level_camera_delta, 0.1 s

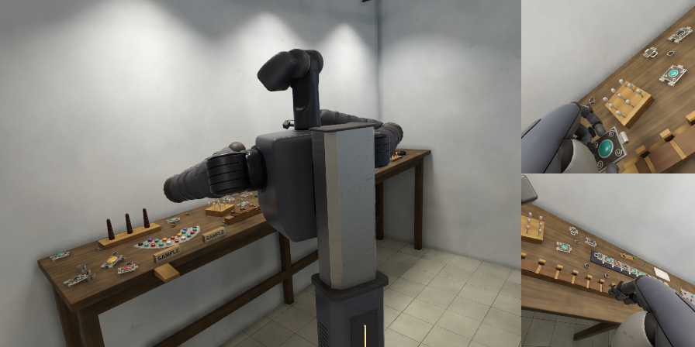R 138 280 1439, 0 100 0, -37 0 93, 96, tips 15 -12 123, 21 106 124, 4 106 125, -13 107 122, -28 104 102. L -172 393 1418, 0 100 -1, 68 0 -73, 23, tips 17 -21 106, 17 -73 107, 6 -45 63, -10 -42 56, -22 -41 51. Base. Camera 521, -2 22 98, 100 9 0

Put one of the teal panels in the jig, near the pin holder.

R500500500500500500500 L533533517501499500485t500495499i501506498m500500500r500501501l500500500
